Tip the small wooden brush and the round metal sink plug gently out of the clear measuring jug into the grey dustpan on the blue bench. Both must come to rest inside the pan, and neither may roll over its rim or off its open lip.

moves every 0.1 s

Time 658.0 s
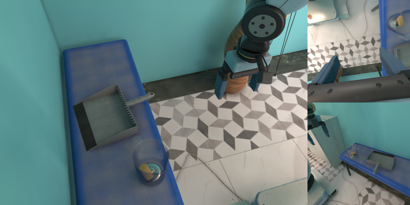C553 R556634363500600500404500471094e607478343

R500499500500500500476
R495501500499499500500
R487505500497498499500
R476512500493497498500
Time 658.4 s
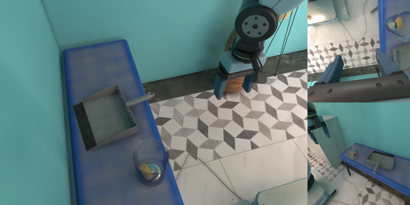C553 R552636363501600497405500470072e605480345

R465517501490496497500
R457521501488495496500
R453523500487495495500
R452524501487495495500
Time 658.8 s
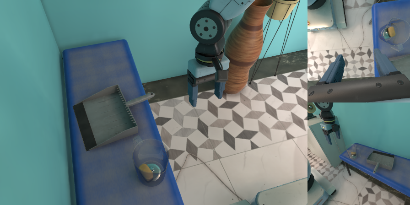C553 R537644363507598483407501464070e592493358

R451525501487494495500
R451525502487494495500
R452525502487494495500
R452525502487495495500
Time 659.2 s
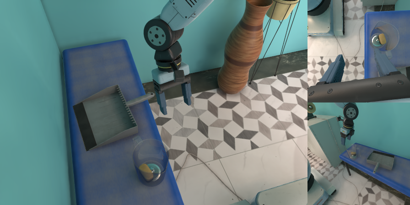C553 R514656364519591464411500455070e576514371

R452526501487495494500
R453526501487494494500
R454527501488494494500
R457527502489495494500
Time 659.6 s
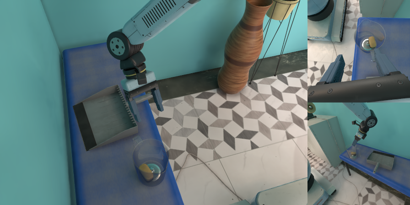C553 R495667365531581450415500448070e562543377

R461527501490496494500
R471524501493497496500
R483521500496498498500
R493512500
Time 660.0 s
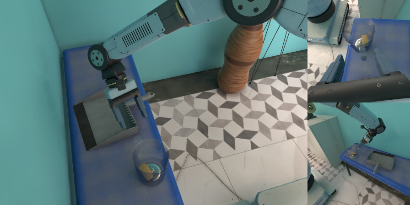C553 R485676365537575445417500444070e553570376

hold
hold
hold
hold
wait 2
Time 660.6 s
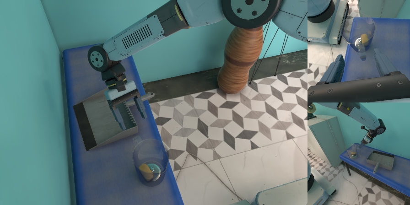C553 R484677365537574444417500444070e552572376

R500498499
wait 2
R500499500500500500476
R500502500
R499507499500499500500
R499514497
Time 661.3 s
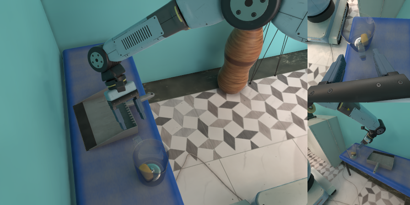C553 R484679365537574445417500444060e552574376

R499520496500499500500
R500523494500499500500
R502525492500498500500
R504522490
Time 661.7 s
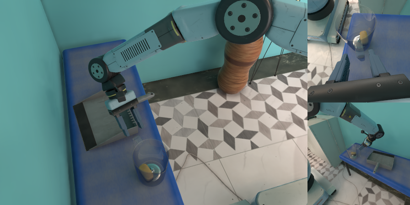C553 R484688363538574445418500442046e550582374

R506518490
R505511491
R504507494
R503503497
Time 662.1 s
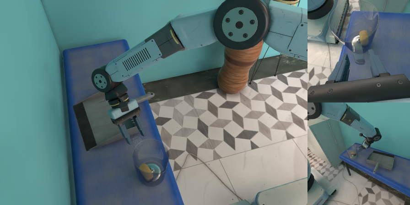C553 R486694360539574445419500442046e550584373

R501500499
hold
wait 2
R500499499500500500460
R500499499500500500460
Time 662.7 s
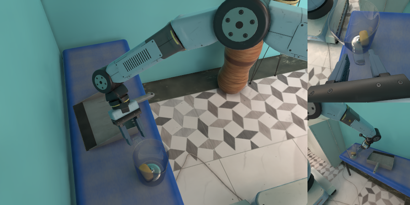C553 R486695359539574445419500442046e550584373

R500499500500500500460
R501498500500500500460
hold
hold
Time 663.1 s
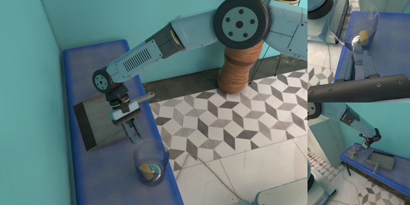C553 R486695359539574445418500442022e550583373

R500499500
hold
hold
hold
R500491500
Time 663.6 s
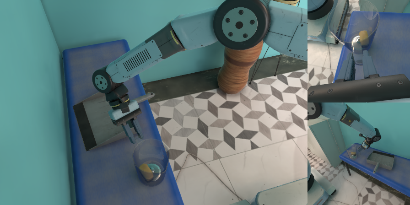C553 R486695359539574445418500442022e550584373

R500481500
R499468500
R497461503
R489458514500500500500
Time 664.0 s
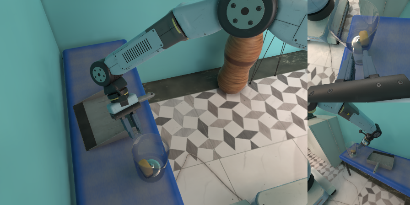C553 R486684360538575446419500442022e551575374

R480462527501499502500
R473469536505498506500
R470476539509499511500
R470478538511499514500
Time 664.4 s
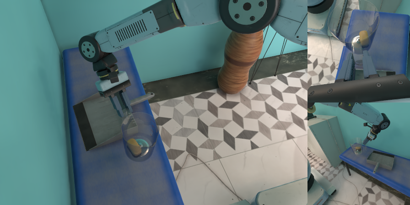C553 R475672373532582452420497441022e551573374

R472480537512499515500
R473481534512499515500
R474482533512499515500
R475485531511499515500
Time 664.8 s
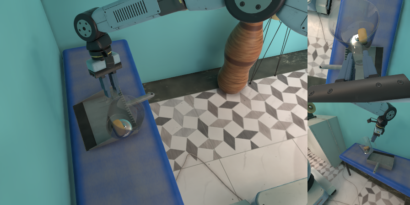C553 R464665388514594468422490438022e553566374

R475487530512499516500
R476490529512499516500
R477490529512498515500
R477494529511498515500
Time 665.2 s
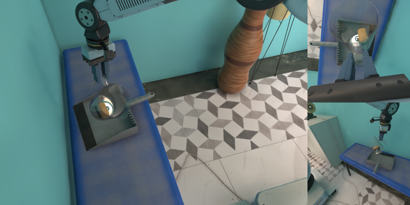C553 R454661401492598484426484435022e554560375

R477498527511499516500
R478502527511499516500
R479504526511499515500
R482507523510500513500
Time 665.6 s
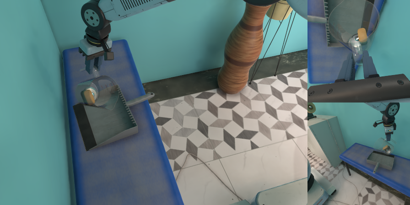C553 R445661411473596498431479431022e556559376

R485507519509500512500
R489505513506500509500
R493504509504500506500
R496501504
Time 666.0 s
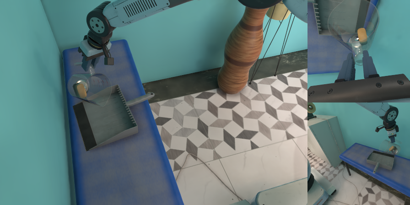C553 R439665418459591508434477429022e555561377

hold
hold
R500498500501500501500
R500498500
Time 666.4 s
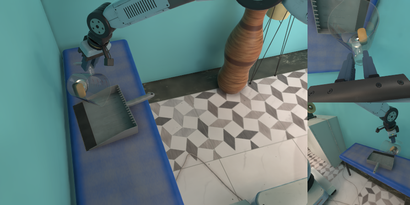C553 R439665419458590509434477428022e555561377

hold
hold
R503502497501500503500
R507507495504500506500
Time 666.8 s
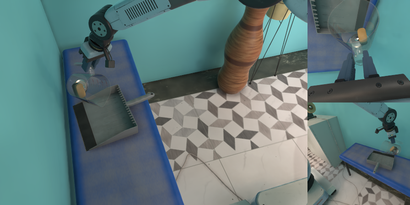C553 R439666418456589510435476428022e555560377

R511513492506500509500
R512516490508499511500
R515520489509500512500
R515519489509500512500
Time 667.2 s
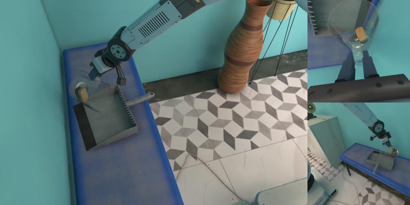C553 R445675415442578521439475425022e556553374

R514517488508500511500
R513513491507500509500
R511508491505500507500
R509505494504500506500
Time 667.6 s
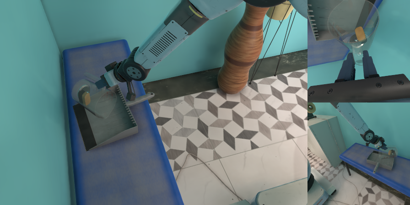C553 R450680411432569527442474423022e553553368

R507502495504500505500
R506501495504500505500e494501487
R506500495504500505500
R505499495503500505500
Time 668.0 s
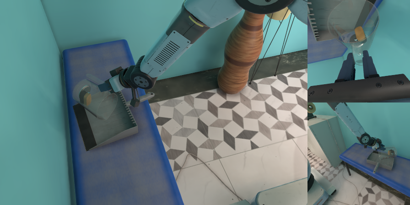C553 R452681409428563530444474421022e551553363

R505498497503500505500
R504498496503500505500
R504498496504500504500
R503497498504500505500
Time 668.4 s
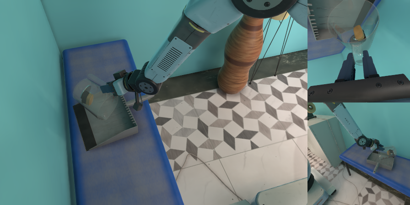C553 R454681408424556533446475420022e550553360

R501497499503500505500
R501498499503500505500
R500498499504500505500
R500498500504500505500
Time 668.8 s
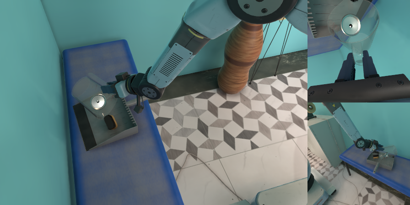C553 R454681408421551535447475419022e549555359

R499498500503500505500
R499498501503500505500
R499499501503500504500
R499498501503500504500
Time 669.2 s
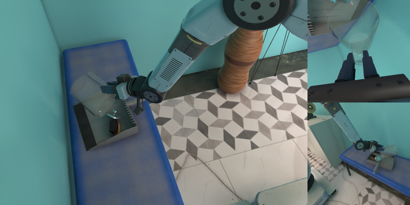C553 R453681408418544538449475418022e548558358

R499498500503500505500
R500499500504500505500
R500499500504500505500
R499499500503500505500
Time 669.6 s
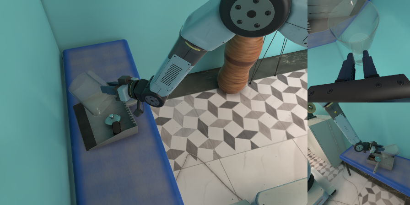C553 R453681408416536540451476417022e547561357

R500500499503500504500
R501500499503500504500
R502499498503500505500
R502499498503500505500
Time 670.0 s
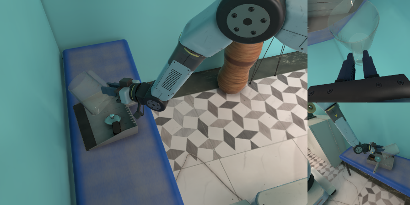C553 R454682408414529541452476416022e546565357

R503500497504500504500
R504500497504500504500
R505500497503500505500
R505499497503500505500
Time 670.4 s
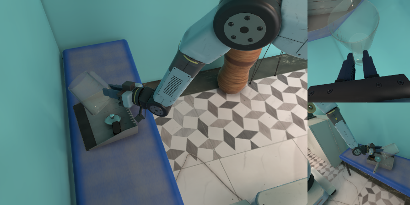C553 R455683407412522542453477415022e545568356

R504496497503500505500
R503492497503500505500e498502494
R501487499503500504500
R499483501
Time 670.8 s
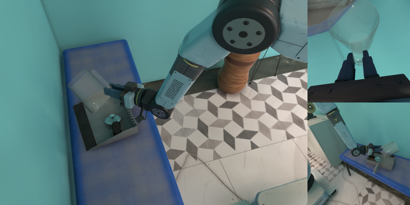C553 R456680406411516543455478414022e544569354

R497482502
R496485502501500501500
R497490501
hold
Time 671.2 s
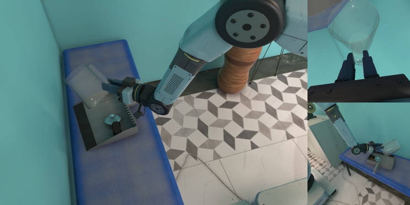C553 R455675407411516543455478414022e545565354

R500498499500500501500
hold
hold
R501490500499500499500
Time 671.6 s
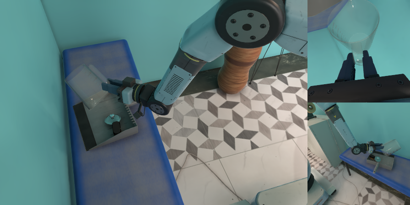C553 R455675407411516543455478414022e545565354

R501482499497500496500
R501477497494500492500
R503480494492500489500
R505483493490500487500
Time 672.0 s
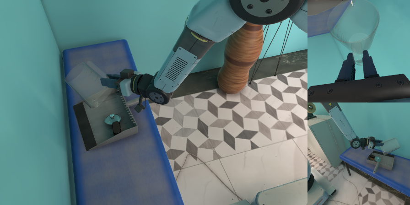C553 R455668406413528541452476415022e548552354

R507487491489500486500
R508490490489501485500
R507493488489501485500
R507495488489500485500
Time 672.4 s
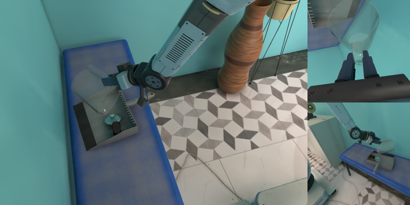C553 R458665402423553535446474420022e553538354

R508496489489500485500
R508496487489500485500
R508495487489501485500
R509494487488501485500
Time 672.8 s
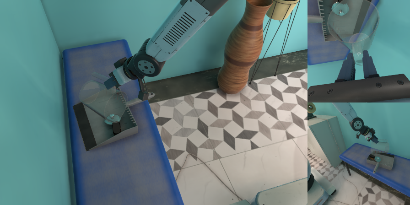C553 R462664396440576524439475425022e558530357

R509492486488500486500
R509491487488500486500
R509491486489501485500
R509492486489501485500
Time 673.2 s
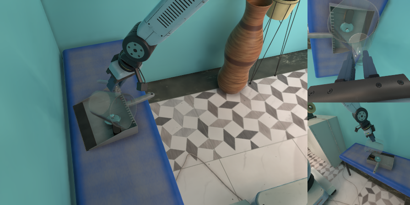C553 R466661390459590510433477430022e563526362

R509493485488501485500
R510495486488501485500
R509497484488500485500
R509499484488500486500
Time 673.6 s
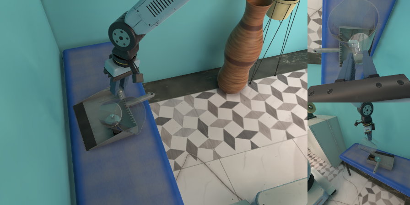C553 R471660384480598494428481434022e563528365

R510502485488501486500
R510504484488501485500
R510505483488501485500
R510508483488501485500
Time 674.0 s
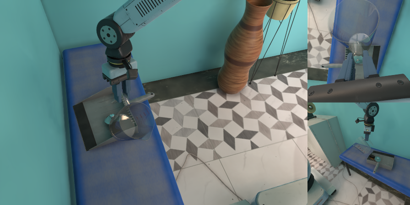C553 R475661378499598479424486437022e560535368

R510510483488501485500
R510512483487501485500
R511513482487501485500
R512515482488501485500
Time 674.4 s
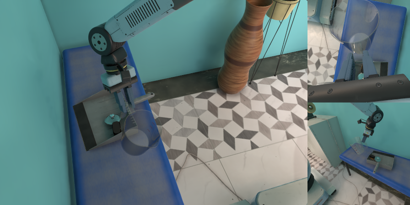C553 R480667371521589460420493440022e556549371

R512517480488501485500
R513523478488501486500
R513530477488501487500
R510537481492500491500
